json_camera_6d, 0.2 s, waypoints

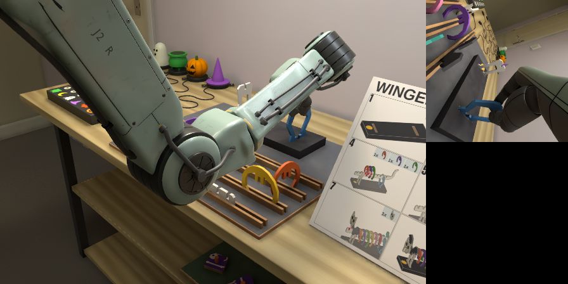R 201 -81 952, 38 51 77, -58 -52 62, 0, tips 19 44 148, 23 65 151, 8 54 76, -14 52 67. Base. Camera 464, -1 -90 -44
{"arm": {"position": [0.201, -0.081, 0.952], "rotation": [-0.722, 0.685, -0.095, -0.579, -0.523, 0.625], "gripper": 0.000, "thumb": [0.019, 0.044, 0.148], "index": [0.023, 0.065, 0.151], "middle": [0.008, 0.054, 0.076], "ring": [-0.014, 0.052, 0.067]}, "base": [0.000, 0.000, 0.000]}

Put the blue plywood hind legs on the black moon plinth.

{"arm": {"position": [0.201, -0.078, 0.953], "rotation": [-0.727, 0.679, -0.101, -0.581, -0.531, 0.617], "gripper": 0.005, "thumb": [0.019, 0.035, 0.148], "index": [0.021, 0.074, 0.149], "middle": [0.008, 0.054, 0.079], "ring": [-0.014, 0.051, 0.070]}, "base": [0.000, 0.000, 0.000]}
